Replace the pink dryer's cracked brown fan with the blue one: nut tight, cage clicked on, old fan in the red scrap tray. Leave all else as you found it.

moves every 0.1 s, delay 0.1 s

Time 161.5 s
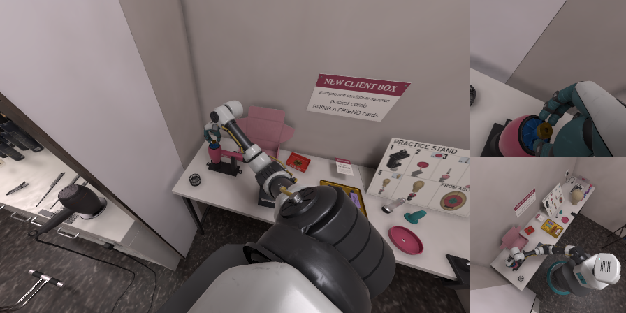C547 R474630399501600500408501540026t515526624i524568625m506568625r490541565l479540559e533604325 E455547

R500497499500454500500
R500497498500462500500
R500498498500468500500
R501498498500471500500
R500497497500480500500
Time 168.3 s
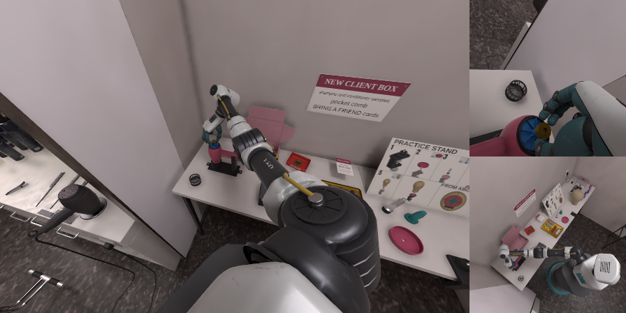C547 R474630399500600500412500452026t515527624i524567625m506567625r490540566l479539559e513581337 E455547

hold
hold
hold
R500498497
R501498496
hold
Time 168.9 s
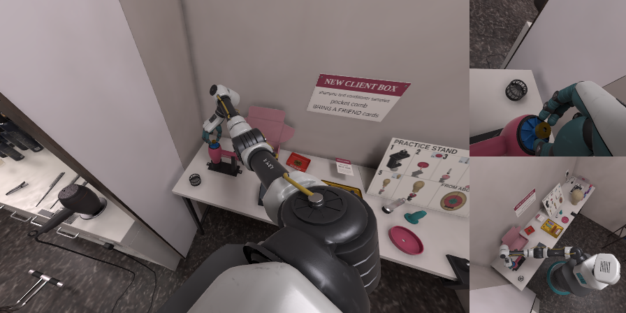C547 R474630399500600500412500452026t515527624i524567625m506567625r490540566l479539559e513581337 E455547

R501498497
hold
hold
Rt500504500i500495500m500496500
hold
Rt500504500i500495500m500496500
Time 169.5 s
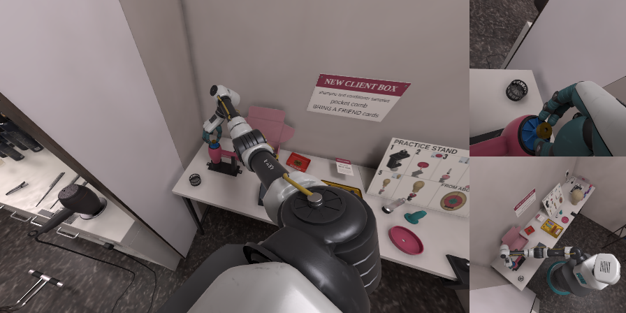C547 R475630399500600500412500453025t515527624i524567625m506567625r490540566l479539559e513582337 E455547

R500498498500501500500t500504500i500495500m500495500
Rt500499500i500495500
Ri500497500m499500500
Rt500506498i499498499m500498499
R501498498500502500500t501514496i499497498m500496498r500500497l500500498
R501498498500511500500l501500497
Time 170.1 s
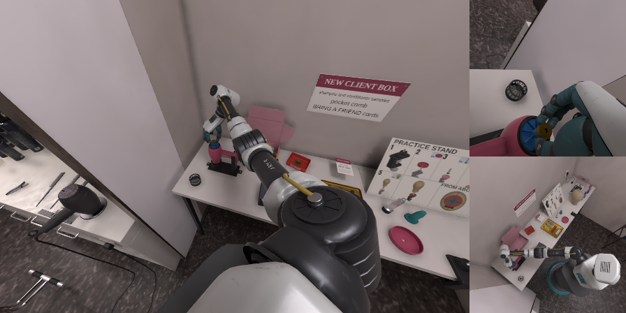C547 R474630399500600500412500453018t515529624i524560626m506562625r490540566l479539559e513582337 E455547

R501498498500522500500t501509498r500500497
R501498497500528500500t501509498i499495499m499495498r500500497l501501497
R500498497500532500500t501510498r500500497
R500498498500539500500t501510497i499494498m500494497l500500498
R500498498500547500500t502513496i498494498m500492497r500500497l500500498
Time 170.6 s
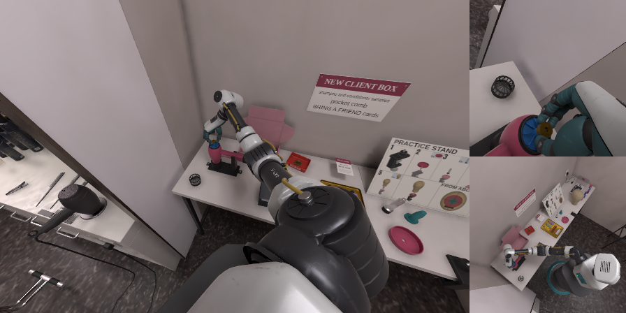C547 R475630399501600500401501485015t515532624i524560625m506563625r490540561l479540555e524594332 E455547

R500498498500554500500t502514496i498493498l500500498
R500498498500555501500r500501497l500501498
R499498498500556501500l500501498
R499498498500558500500t502513496r500501498
R500498499500559500500
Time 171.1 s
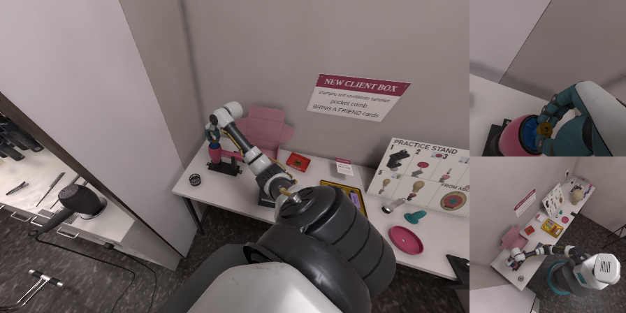C547 R475630399500600500418500557014t515533624i524561626m506563625r490541558l479540553e533608321 E455547

R500498499500559499500
R501498499500559499500r499501499l500501499
R501498498500559499500
R501498499500559499500
R501498499500559499500t501509497i499494498m500494497r500502499
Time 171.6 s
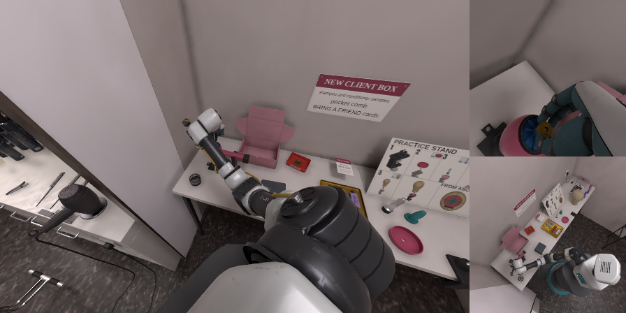C547 R475630399499600500511501599014t515533624i524561626m506562625r490542556l478542551e512613312 E455547

R501498499500558499500t501508498i499495498
R501498498500556499500m500495498
R501497498500542499500t501510497
R501497498500521499500t501511496
Rm500495498
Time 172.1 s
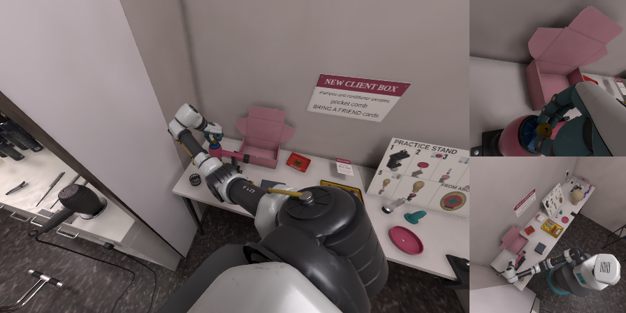C547 R475630399500600500582500557015t515531624i524560625m506562625r490543555l478542551e492599317 E455547

Rt500510497
Rt500512497m500494498
Rt500508498i499497499m500496499
R501498498t500502500i500499500m500499500
R501498498500493500500t500499500i500502500m500502500
R501498498500475501500t500497500i500504500m500504500
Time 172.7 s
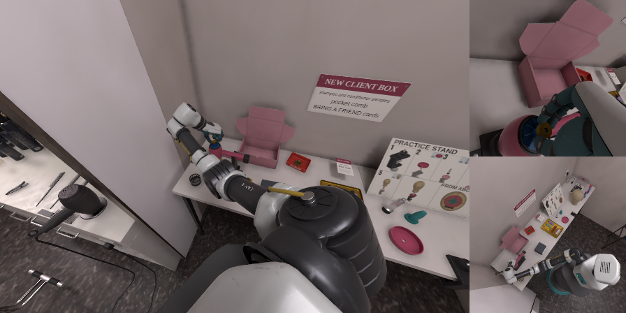C547 R475630399500600500588500548016t515531624i524561625m506562625r490543555l478542551e491597318 E455547

R501499498500456501500t500497500
R501499498501444500500
R500498499501442500500i500503500m500502500r500499502l500499501
R499497499501442500500r500498506l501498505
R499498499500442500500t500499500r500498504l500498504
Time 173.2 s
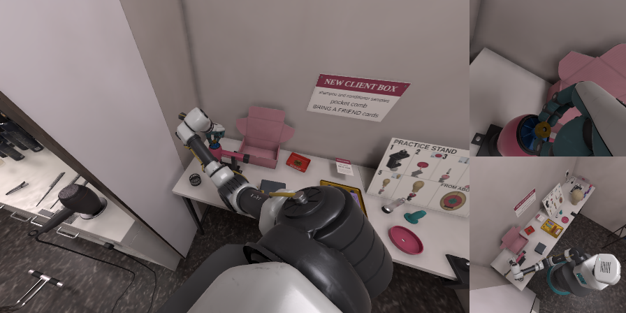C547 R475630399500600500538500592023t515527624i524565625m507566625r490543556l478542551e505611312 E455547

R499498499500441500500i500501500r500497504l501499506
R500498499500441501500r500499505
R500498498500442501500l501500504
R500498498500442501500
R500497498500442501500r500500502
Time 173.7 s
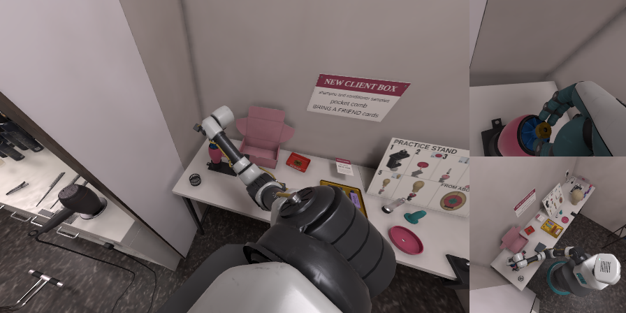C547 R475630399501600500445500584025t515527624i524567625m507567625r490540564l479540558e528612317 E455547

R500497499499444501500
R500497499499445501500
R499497500499447501500
R500497499500453501500
R499498498500463501500
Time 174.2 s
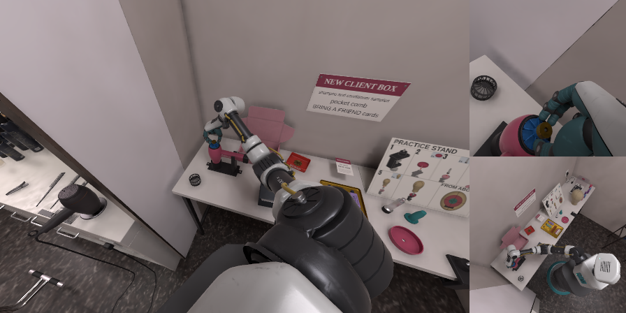C547 R474630399501600500401501514026t515527624i524567625m507567625r490540566l479540559e529598329 E455547

R500498498501469500500
R500497498501471500500
R500497497500479500500
R500497497500490500500
hold
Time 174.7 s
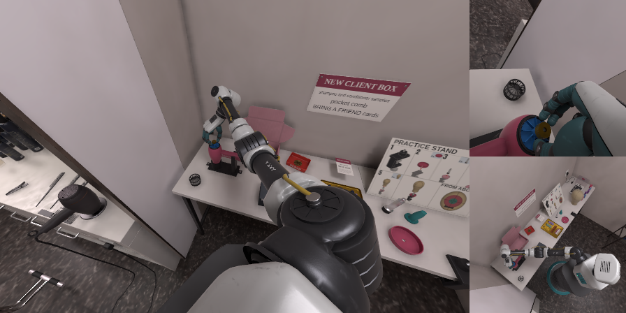C547 R474630399499600500411499454026t515527624i524567625m507567625r490540566l479540559e514582337 E455547

hold
hold
Rt500503500i500497500m500496500
Rt500505500i500496500m500495500
Ri500496500m500495500
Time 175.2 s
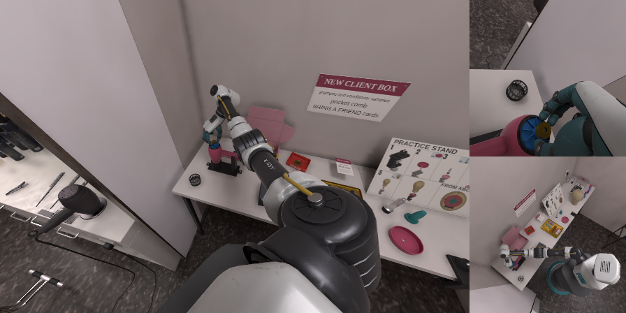C547 R475630399500600500412500453025t515527624i524566625m507567625r490540566l479540559e513582337 E455547

Rt500504500i500495500m500495500
Rt500499500i500495500m500495500
Rt500501500i500499500m500499500
Rt500507498i499498499m500498498
R501499498500503500500t501515496i499496498m499496497r500500497l500500498
R501499498500512500500t501518495i499494498m499493497
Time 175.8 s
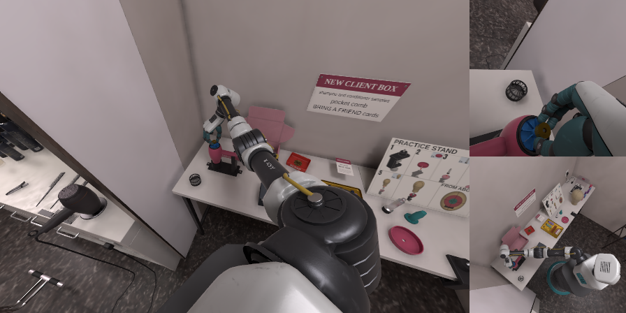C547 R475630399500600500412500453017t515530625i524562625m507561625r490540566l479540559e513582337 E455547

R500498498500522500500i499493498r500500497l501500497
R500498497500528500500i499492497r500500497
R500498497500532500500m500493497l501501498
R500498497500539500500r500500497l500500498
R499498498500547500500t504515495i498493498r500500497l500500498
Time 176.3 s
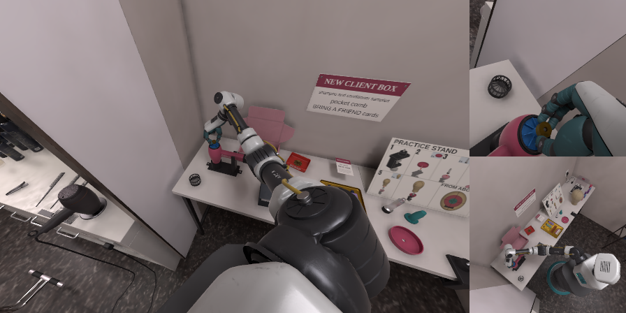C547 R475630399500600500400500492014t514532624i524561625m506561625r490540561l479540555e524594332 E455547

R499498498500552500500
R499498498500555500500r500501497l500501498
R499498498500557501500
R499498498500558501500
R499498498500559500500r500501499l500501498
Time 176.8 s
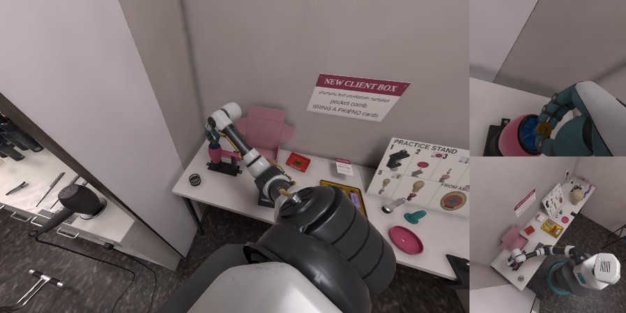C547 R474630399500600500431500572014t515532624i524562625m506561625r490541557l478541553e533608321 E455547

R499498499500559499500
R499498499500559499500
R499498499500559499500r499502499
R499498499499560499500
R499498499499559499500
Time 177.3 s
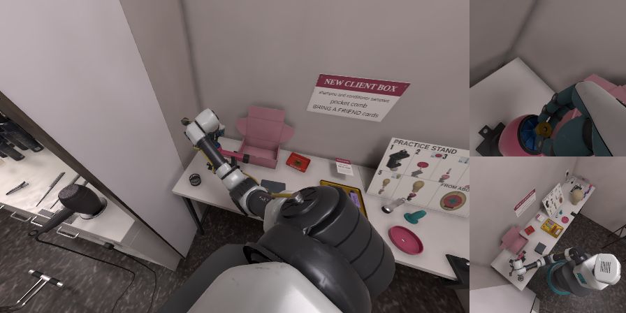C547 R475630399499600500521500598014t515532624i524562625m506561625r490542556l478542551e512613312 E455547

R500498498499558499500
R500498498499556499500
R500497498499542499500
R500497498500522499500
R500497498500506499500
